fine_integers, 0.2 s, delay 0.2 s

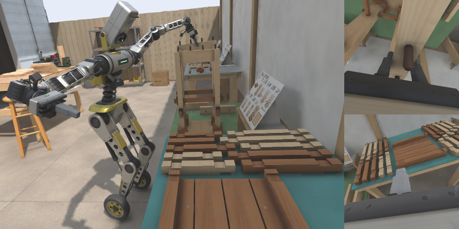R 386 -739 634, 92 12 -37, 13 -99 2, 0. L 422 669 732, 38 11 -92, -26 97 1, 38. Base. Camera 930 -1254 855, -36 87 -35, 93 35 -8
38588,-73927,63390,-25455,-1805,-17273,0,42197,66919,73158,-3546,27208,814,3783,0,0,0

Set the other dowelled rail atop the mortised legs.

38569,-73982,63352,-25451,-1800,-17272,0,42180,66839,72347,-3598,27332,673,137,0,0,0
